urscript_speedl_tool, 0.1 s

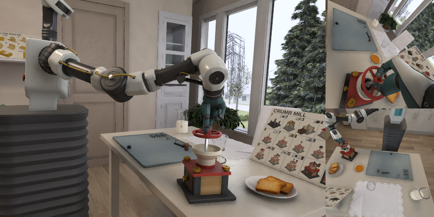R 159 162 778, -2 100 2, 30 -2 95, 15, tips 16 31 124, 24 60 125, 7 62 125, -10 43 56, -22 41 51. Base. Camera 1143, 0 12 99, 100 -3 0

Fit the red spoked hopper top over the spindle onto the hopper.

speedl(in_tool([-0.003, 0.001, 0.053, 0.00, 0.00, 0.00]), a=5)
rq_move(253)
set_thumb([0.012, -0.006, 0.005])
set_index([0.000, 0.000, 0.000])
set_middle([-0.007, 0.002, 0.012])
set_ring([0.000, 0.000, 0.000])
set_little([0.000, 0.000, 0.000])
set_base([0.000, 0.000, 0.00])
